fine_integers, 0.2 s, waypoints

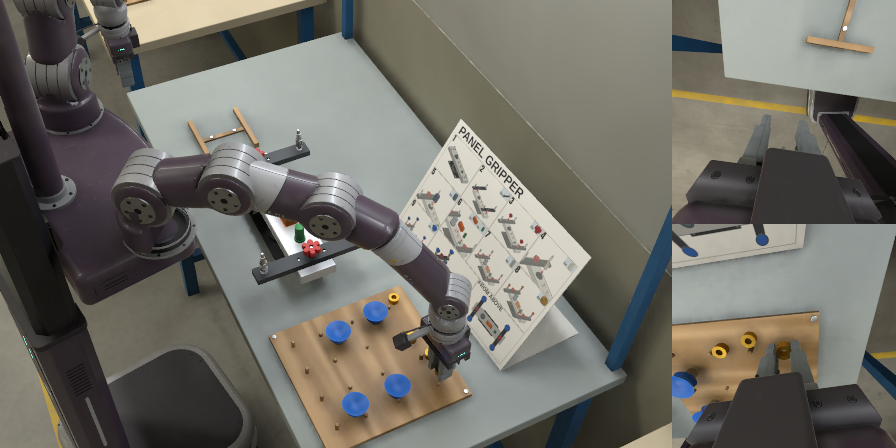R 411 -576 39, 0 -1 -100, -8 -100 1, 20. L 262 407 167, 0 0 -100, -21 -98 0, 37. Base. Camera -271 -1192 1448, 39 54 -74, 82 -58 0
41124,-57636,3880,31324,-1215,77,2031,26160,40703,16720,-31208,3340,43,3700,0,0,0

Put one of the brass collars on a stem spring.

39456,-54101,5987,31325,-2461,26,0,26139,40744,16709,-31230,3346,42,3700,-3,-4,0
